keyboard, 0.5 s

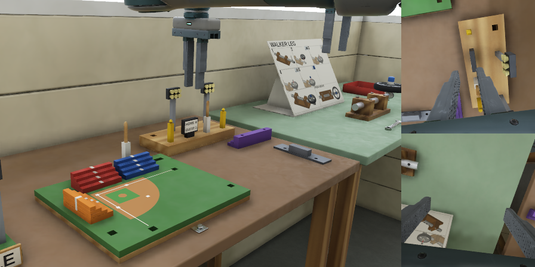R 439 102 1322, 0 100 0, -63 0 -78, 128. L -10 186 1050, 0 100 -1, -72 1 70, 30. Base. Camera 367, 1 29 96, 100 -4 0

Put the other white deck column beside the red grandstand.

L> d28 f31 w39
